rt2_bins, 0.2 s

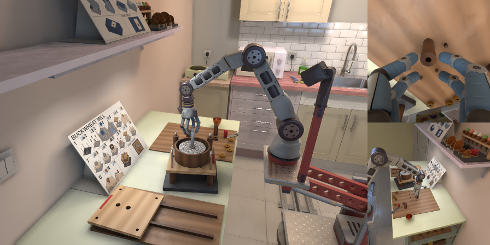R 829 48 75, -12 7 -99, -50 -86 0, 33, tips 18 -24 147, 18 24 147, -18 25 146, -18 -24 146. Base. Camera 554 1312 746, 22 -88 -43, -97 -25 1

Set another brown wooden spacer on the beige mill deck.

0 128 128 126 128 128 128 222 128 134 129 128 123 129 128 122 129 128 134 129 128 128 128
